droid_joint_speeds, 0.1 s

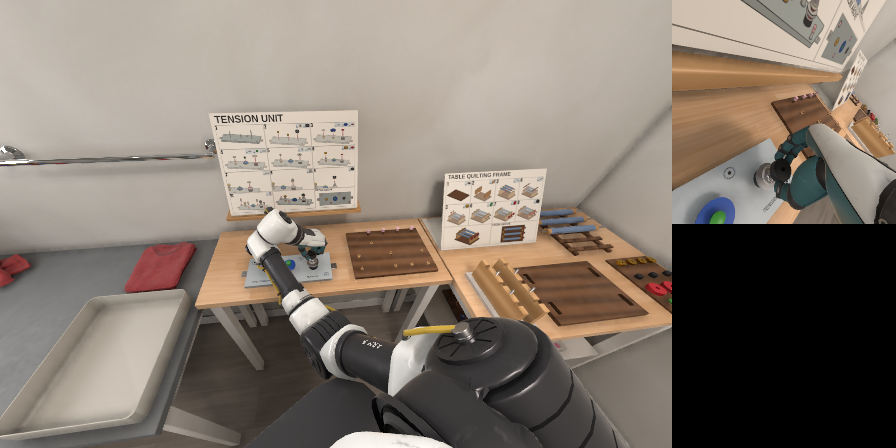R joints 32 -5 73 -43 -103 84, 520 -295 885, 0 0 -100, -2 -100 0, 24, tips 9 26 124, 25 64 126, 7 66 125, -10 42 57, -22 42 51. Torso joints 375. Base. Head -37 41. Camera 72 -53 1483, 59 -45 -67, -60 -80 1

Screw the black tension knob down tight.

[0.01, 0.00, -0.02, 0.00, 0.01, 0.01, 0.70, 0.001, -0.020, 0.001, 0.001, 0.020, 0.001, 0.001, 0.025, 0.001, 0.000, 0.000, 0.000, 0.000, 0.000, 0.000, 0.000, 0.000, 0.000, 0.00, 0.00, 0.00]
